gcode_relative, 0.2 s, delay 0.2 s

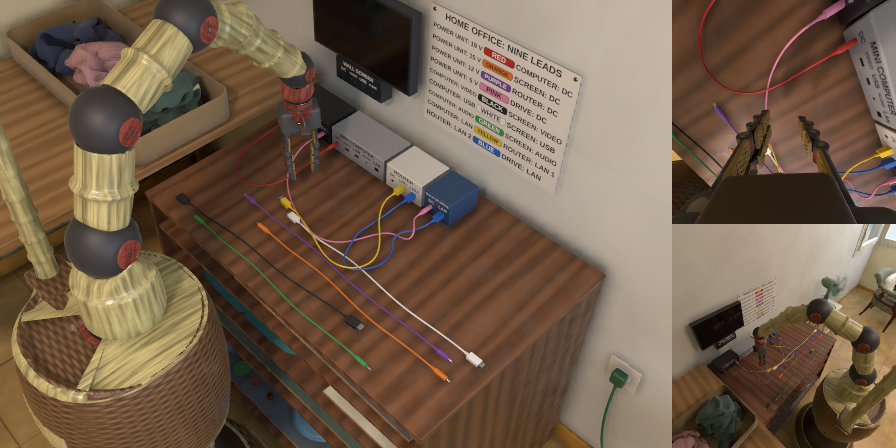R 612 161 783, 0 0 -100, 89 -46 0, 43. Base. Camera -301 -990 2063, 46 53 -71, 73 -68 -2

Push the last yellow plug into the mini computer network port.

G91 G1 X-24.6 Y-9.8 Z-18.8 A0.2 B0.4 C5.6 S43.5
